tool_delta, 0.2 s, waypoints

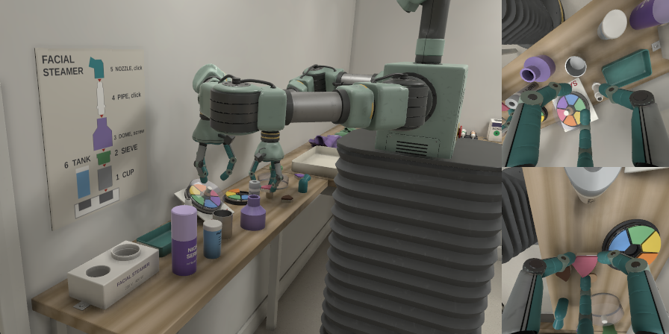R 73 439 1317, 1 100 0, -60 0 80, 39, tips 0 -26 147, 25 15 146, -24 14 146. L -92 333 1070, 0 100 0, -44 0 -90, 48, tips 0 32 146, 28 -16 146, -27 -16 146. Base. Camera 502, 1 28 96, 100 -4 0

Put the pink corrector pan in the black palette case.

R508536500499500548485t500506498i496495498m505496498 L500500500500500500501t500500500i500500500m501501500 B500500500
